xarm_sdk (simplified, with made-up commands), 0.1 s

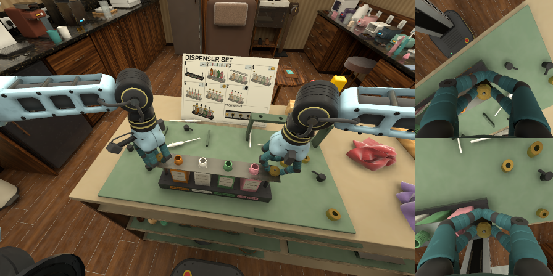R 406 -151 152, 8 -1 -100, -18 -98 0, 0, tips 19 -8 127, 19 4 125, -19 18 131, -19 -18 131. L 375 199 154, -7 5 -100, 58 81 0, 0, tips 19 8 127, 19 -3 125, -19 -18 130, -19 18 131. Base. Camera 132 11 545, 66 9 -74, 13 -99 0
right.set_servo_cartesian([405.7, -151.0, 152.4, -179.8, -4.9, -10.2])
right.set_gripper_position(0)
right.move_thumb(18.6, -7.8, 126.8)
right.move_index(18.6, 3.6, 125.3)
right.move_middle(-18.6, 17.9, 130.8)
right.move_ring(-18.6, -18.0, 130.7)
left.set_servo_cartesian([374.5, 199.1, 153.7, -179.8, -4.8, 144.4])
left.set_gripper_position(0)
left.move_thumb(18.5, 8.4, 126.5)
left.move_index(18.6, -3.3, 124.5)
left.move_middle(-18.6, -17.5, 130.2)
left.move_ring(-18.6, 18.4, 130.6)
base.move(0.0, 0.0, 0.0)

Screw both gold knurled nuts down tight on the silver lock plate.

right.set_servo_cartesian([400.8, -160.0, 152.9, -180.2, -5.1, -42.6])
right.set_gripper_position(3)
right.move_thumb(18.6, -1.8, 123.9)
right.move_index(18.6, -5.7, 120.2)
right.move_middle(-18.6, -8.5, 118.2)
right.move_ring(-18.6, 7.3, 118.1)
left.set_servo_cartesian([379.4, 204.1, 154.1, -180.1, -4.6, 120.9])
left.move_thumb(18.5, 2.8, 123.8)
left.move_index(18.6, 3.7, 120.5)
left.move_middle(-18.6, 6.5, 118.6)
left.move_ring(-18.6, -5.9, 119.0)
